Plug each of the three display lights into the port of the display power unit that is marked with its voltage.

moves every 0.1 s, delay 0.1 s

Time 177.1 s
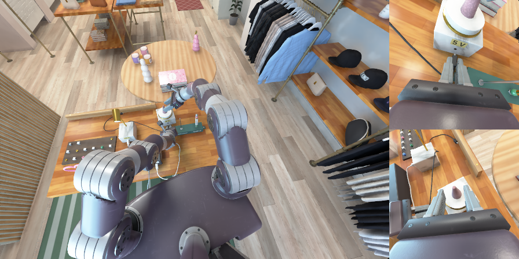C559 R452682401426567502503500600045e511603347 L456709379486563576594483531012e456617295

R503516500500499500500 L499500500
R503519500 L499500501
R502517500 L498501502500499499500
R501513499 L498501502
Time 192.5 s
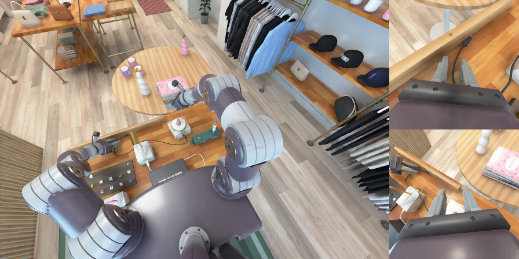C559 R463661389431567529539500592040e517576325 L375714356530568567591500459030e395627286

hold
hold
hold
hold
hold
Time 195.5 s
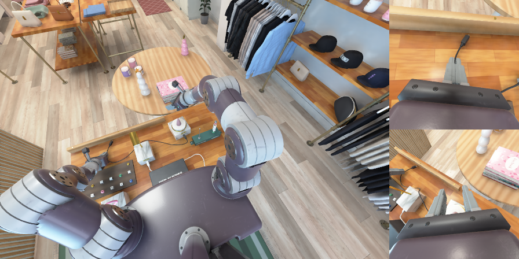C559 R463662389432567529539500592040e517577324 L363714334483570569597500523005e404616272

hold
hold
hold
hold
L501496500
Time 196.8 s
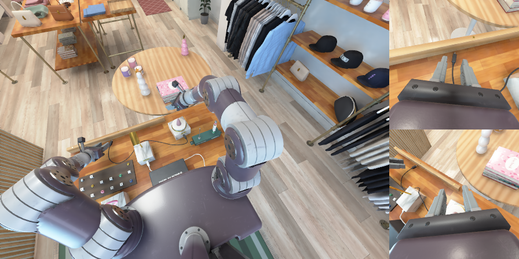C559 R463662389432567529539500592040e518577324 L363703345502567574600500498034e398612277

L502494515502510500500
L502496510501506500500
hold
hold
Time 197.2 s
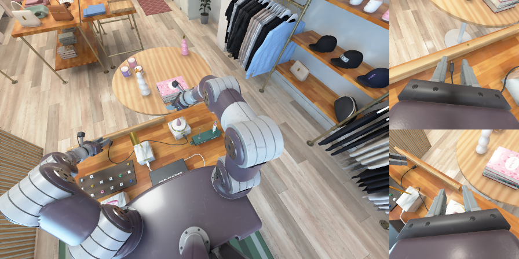C559 R463662389432567529539500592040e518577324 L364700352513565575599500484034e394614280

hold
L501505502501495500491
L501512504501491500500
Re500499500 L502521504500488500500e505505507
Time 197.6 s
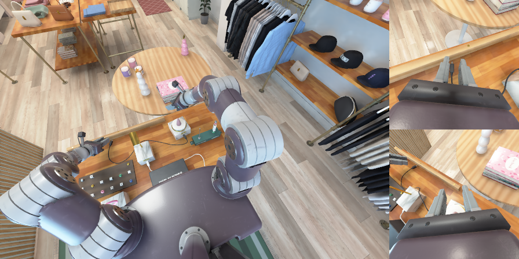C559 R463662389432567529539500592040e518577324 L364702353509564576599500488025e395614281

L502527503500488501500e505511507
Re500496501 L502526502500492501500
L501521500
L500514499
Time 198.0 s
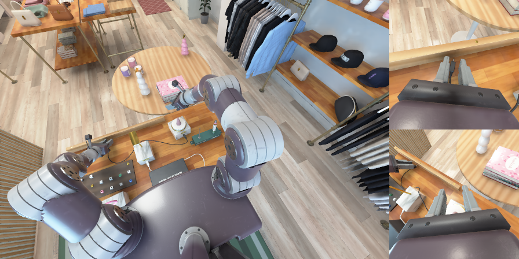C559 R463662389432567529539500592040e517576324 L365711354499564577600500501025e397619283

L500511499
L501507499
L501504499
L501504499500500500500
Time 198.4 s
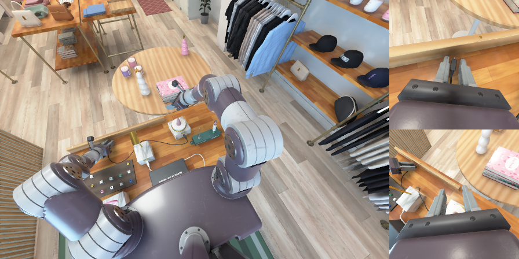C559 R463662389432567529539500592040e517576325 L364714354499564577600501501025e397623283

hold
L501504499499500500475
hold
hold
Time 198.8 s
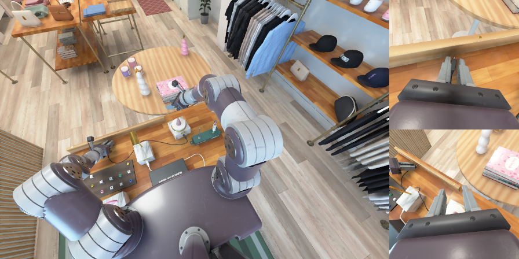C559 R463662389431567529539500592040e517576325 L364714354499564577600500501012e397624283

L500504500
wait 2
L500503500500500500510
L501501500
L501500499
hold
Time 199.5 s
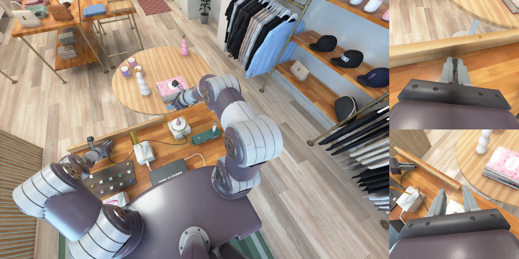C559 R463662389432567529539500592040e517576325 L365714354499563577600500501012e397624283

hold
hold
hold
L500500500
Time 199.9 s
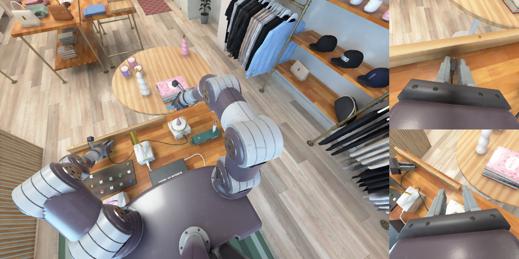C559 R463662389432567529539500592040e517576325 L365714354499564577600500501022e397623282

hold
hold
hold
L501501496
L500501493
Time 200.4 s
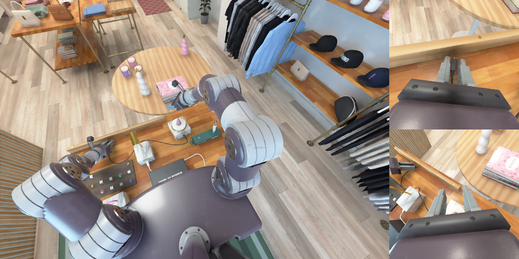C559 R463662389432567529539500592040e517576324 L365714354499564577600500501022e397623282

L500503494
L500504498
hold
hold
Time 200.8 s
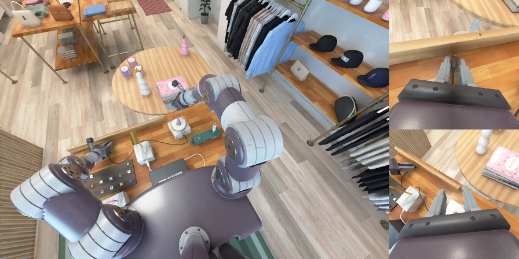C559 R463662389431567529539500592040e517576325 L364714353499563578600500501022e397623282

hold
L500504499499500500478
hold
L501505500
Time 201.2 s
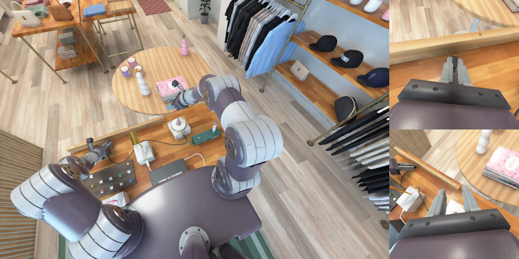C559 R463662389431567529539500592040e517576325 L364714352499563577600500501012e396623282

hold
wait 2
R503499503500499500505 L502495499499502500500
R507497507 L505484498499505500500
R511497511500498500500 L509473500500510500500
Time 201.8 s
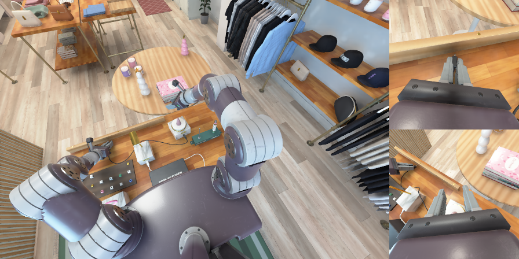C559 R464661390431567529539500592045e518576325 L365712352501564577600500499012e397622282

R516498513500496500500 L516471501500514500500
R519499517500495500500 L520473504500518500500
R520499519500494500500 L522477506500520500500
R521499519500494500500 L523481508500521500500
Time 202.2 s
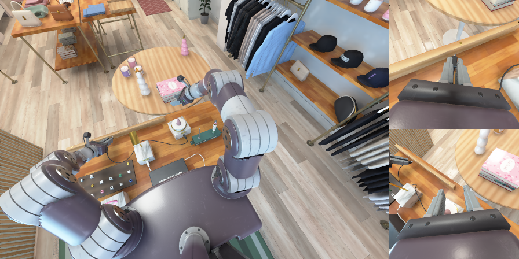C559 R470660396430567525533500594045e520577330 L371701353516564575598501479012e396612282

R521499518500494500500 L525484509500521500500
R519499515500495500500 L527486509500521500500
R517499513 L529486509500521500500
R513499509501499500500 L532486511500521499500
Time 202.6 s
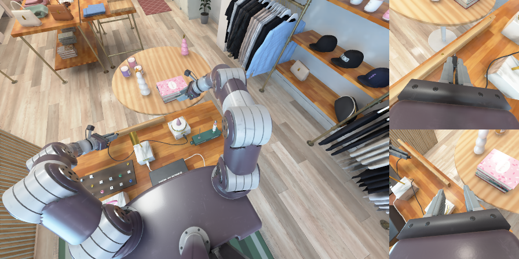C559 R478660403428567518525501597045e525580337 L381695357537565567587501451012e395608286

R509500507 L535485513500520499500
R505501503 L540484515500520500500
L545481517501519500500
L547479520501516500500
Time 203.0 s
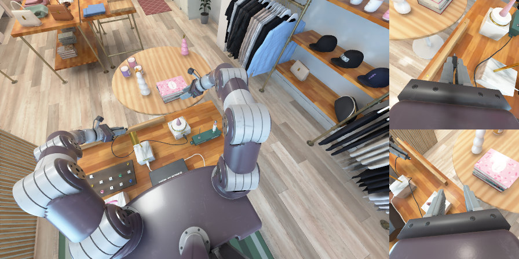C559 R481659406428567518525500597045e527581339 L394689362553565555572501431012e398606293

L548478522500513500500
L549477523500510499500
L547476523500507499500
L546476522501502500500
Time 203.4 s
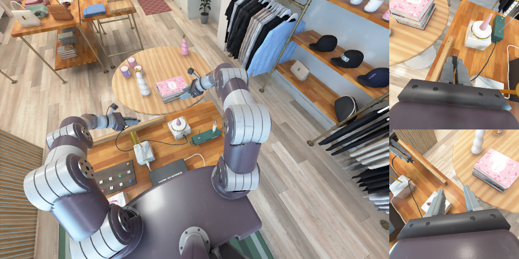C559 R481659406428567519525500597045e527581339 L416678372563565543556500417012e407601300

R500500499 L547476520501497500500
L549477517500491499500
L549478514500486499500
L544482508500483499500
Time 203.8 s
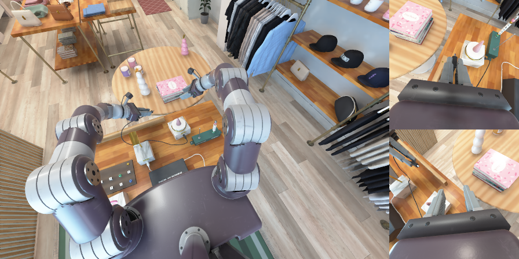C559 R481659406428567519525500597045e527581339 L436669381560564548562501421012e419592303

L537486504501481499500
L529490501500483500500
L522493499500485500500
L515495498500489500500
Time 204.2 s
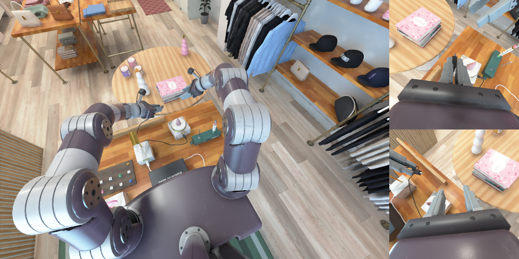C559 R481659406428567519525500597045e526581339 L451663384546564561580501439012e432582297

L510498498500492500500
L505500498
L502500498
hold
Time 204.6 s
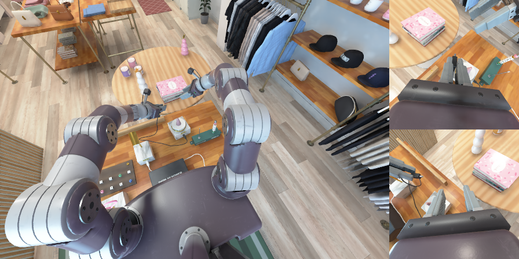C559 R481659406428567519525500597045e526581339 L454662383540564565585501448012e438580294

hold
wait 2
L499501498
L498501498
hold
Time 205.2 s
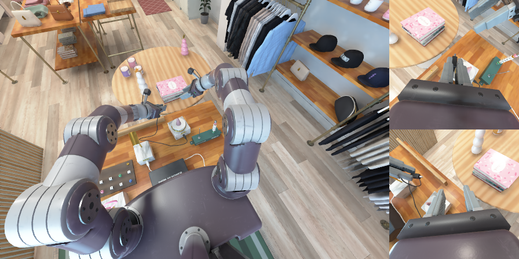C559 R481659406428567519525500597045e527581339 L454662383540564565585501447012e438580294

hold
hold
B498500500
B490500500
B480500500
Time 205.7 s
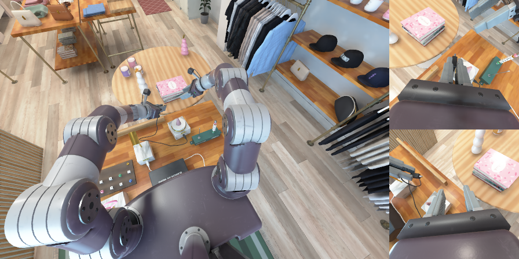C559 R481659406428567519525500597045e527581339 L454662383540564565585501447012e438580293

B468501500
L502497494501499500500 B458501500
B449501500
B442500500
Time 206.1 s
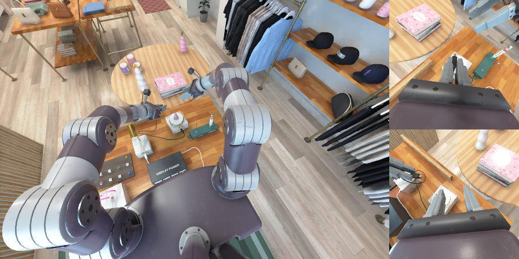C559 R482659405428567519525500597045e526581340 L455662382539564566585501448012e437579294

B437501500
B434501500
B432501500
B430501500
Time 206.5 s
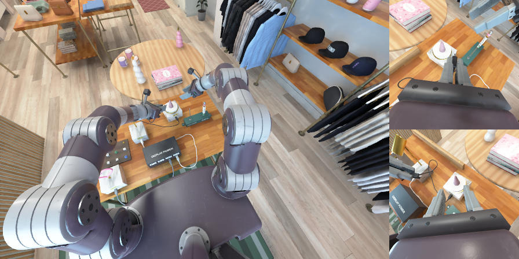C559 R481659406428567519525500597045e525581342 L454662383539564566585501448012e436580296

B430501500
L500500498 B434501499
B439501499
B447501500
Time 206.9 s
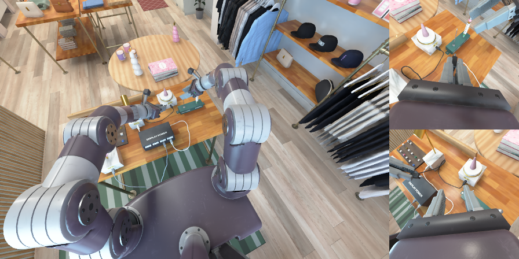C559 R481659406428567519525500597045e525581343 L454661383539564566585501448012e436580297

B455501500
B464501500
B474500500
B485500500
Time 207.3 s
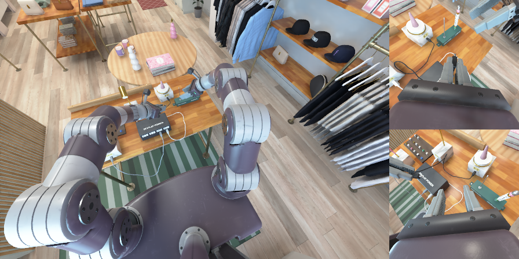C559 R481659406428567519525500597045e526581340 L454662383539564566585501448012e437580294

hold
hold
hold
hold
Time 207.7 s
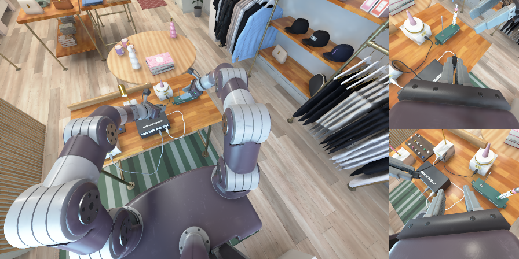C559 R481659406428567519525500597045e526581339 L454662383539564566585501448012e438580293

hold
hold
hold
hold
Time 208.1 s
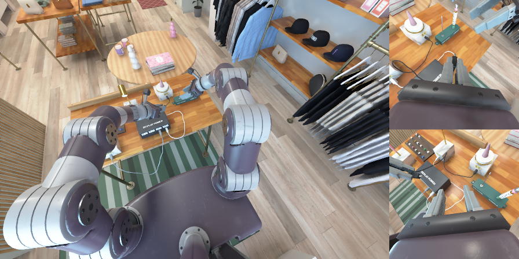C559 R481659406428567519525500597045e526581340 L454661383539564566585501448012e438580293

hold
hold
R495501496500499500495 L498499500498498501500
R489502493500498500500 L495497502495495503500
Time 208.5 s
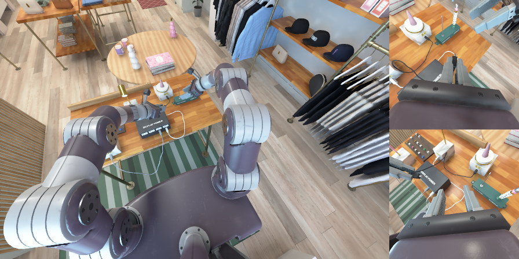C559 R481659406428567519525500597045e527581339 L454662383539564566586501448012e438580293

R482505491500497500500 L491497503492493505500
R477509489500497500500 L488498504491490506500
R473512487500496501500 L485499503490487507500
R472513486500495501500 L482500500490485507500
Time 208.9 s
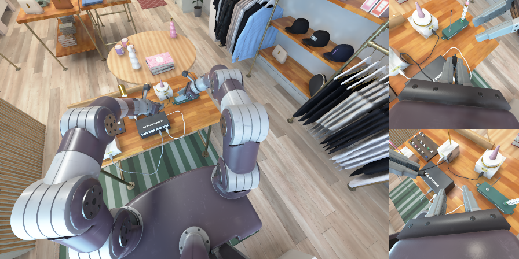C559 R473662402427567515521500598040e523582339 L450660385527574562591501459012e439574296

R471513486500495500500 L480502495491484507500
R471513486500495500500 L478505490493482506500
R471513486500495501500 L475509484495481505500
R471514485500495501500 L473513479498481505500
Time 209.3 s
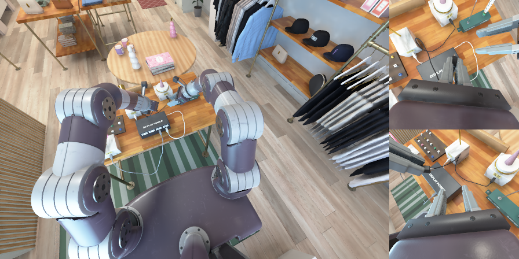C559 R461667397426567510513500599040e517585339 L442661383506582556598506481012e441565302

R471513486501496500500 L472518473500481505500
R472513486501496500500 L471521468502481505500
R471513485500495500500 L470524463504481505500
R471513486500495500500 L471528460505481505500
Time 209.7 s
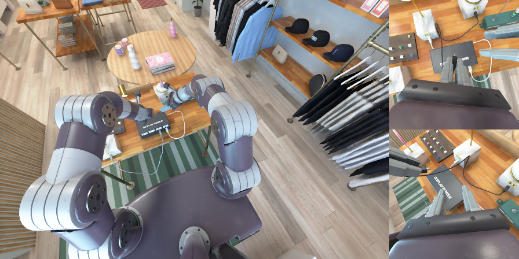C559 R451672392425566506508500600040e511590339 L432666375488582556599512505012e442566298

R471514486500495500500 L473532459507482505500
R471514487500495500500 L475535459508484505500e500523486
R472513486500495500500 L481539460509487503500
R472513487501496500500 L488544462510489500500
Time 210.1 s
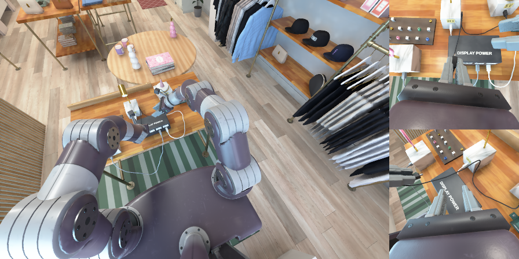C559 R437678387425567499499500600040e503595340 L420679357466574559593516533012e442576290

R472513487501496500500 L498547471511493497500e499535507
R472514487500496500500 L507549480511497494500
R476513489 L514546493509500493500
R480511491500499500500 L516537504506501495500
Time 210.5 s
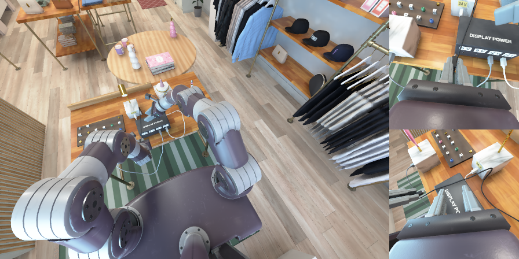C559 R425683381426567495493500600040e496601339 L420698347465566566590505542012e442592292

R486508493e494502498 L515526509503501497500e506522513
R490506494 L512518509
R494503497 L507510506500500499500
hold
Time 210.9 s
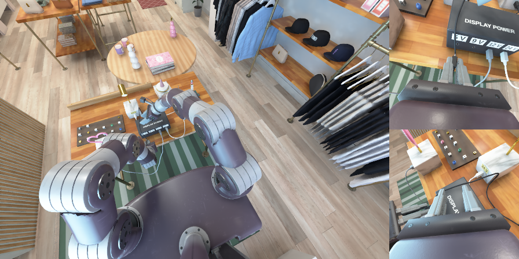C559 R419686379426567494492500600040e492604338 L425708351468564570591500542012e444604296

hold
L500501499
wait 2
R501501500 L500501500
hold
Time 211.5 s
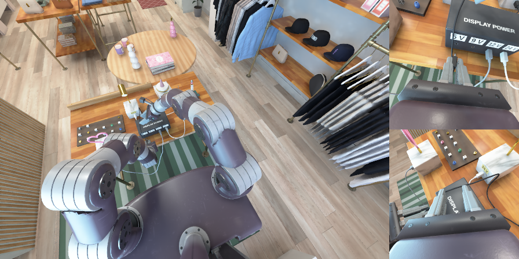C559 R419686379426567494493500600040e491604338 L426708351468564570591500542012e445605296

L501501500
hold
hold
hold
R500505500 L499501502
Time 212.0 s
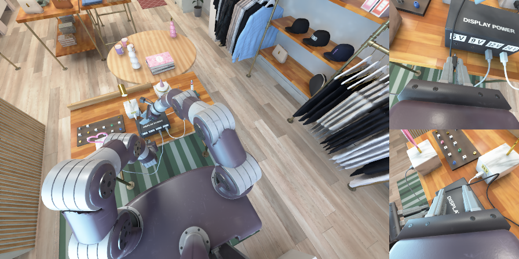C559 R419686379426567494493500600040e492604338 L426708352468565569591500542012e445605296

R501511501501499500500 L498500504
R501516502 L498500506501501500500
R501518503 L497499507
R500517502 L497500508
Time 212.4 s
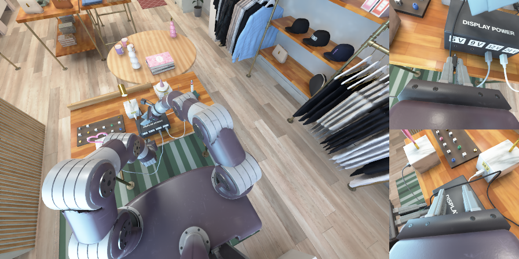C559 R419691380426567494492500600040e491608339 L425708354469564570591500541012e444605297

R500513501 L497500509
R500510499 L497500508
R501509499 L497500507
R501511499 L497500506
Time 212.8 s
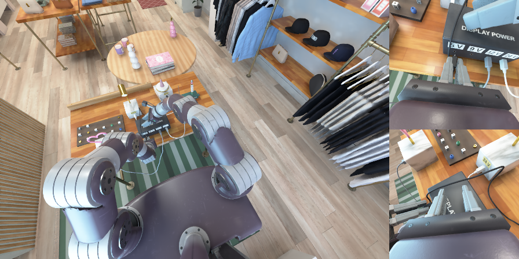C559 R419695381426567494492499600040e491613340 L423708357469564570591500541012e443605298

R501514499 L497501506
R501515498500500499500 L498502505
L498501505
L498501506
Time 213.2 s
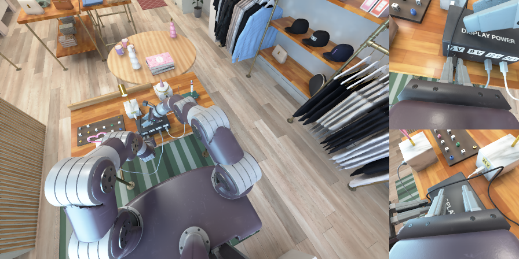C559 R418695382425565494492500600040e491615342 L422707360469564570591500541012e441606300

hold
L498501506
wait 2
L497501508
R501515497 L496501510
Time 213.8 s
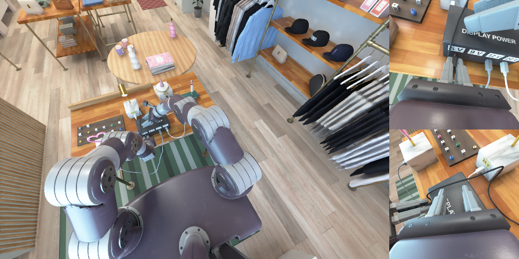C559 R418695382424565494492500600040e491615342 L422707360469565570591500541012e441606300

L495501513
L495501514
R501515498 L494501515
L494501514
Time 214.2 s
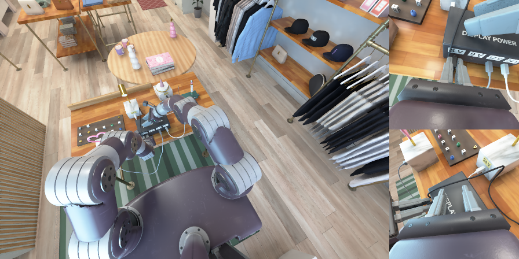C559 R418695382424565494492500600040e491615342 L421707362469565569591500541012e440606301

L494500514
hold
hold
R500513500 L496500508
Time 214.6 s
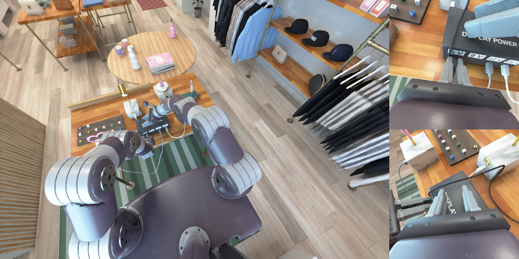C559 R418695382424565494492500600040e490615343 L420707363469566569591500541012e439606302

R501511499 L498500503
R501509499 L500500500
R501508497 L500500499
L500500499
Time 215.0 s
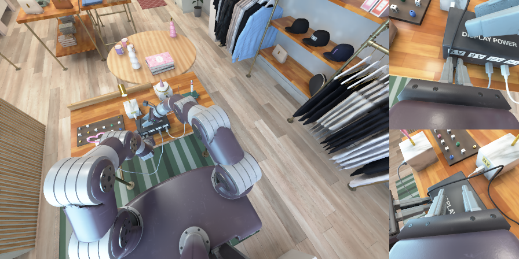C559 R419695381425566494492500600040e491614341 L421707360469565570591500541012e441606299

hold
hold
hold
L500500498501499501518
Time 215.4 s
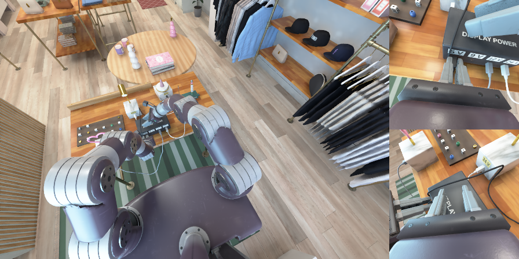C559 R419695381425566494492500600040e491614340 L421707360469564570591499541012e441606299

hold
hold
R501508498
R504505498
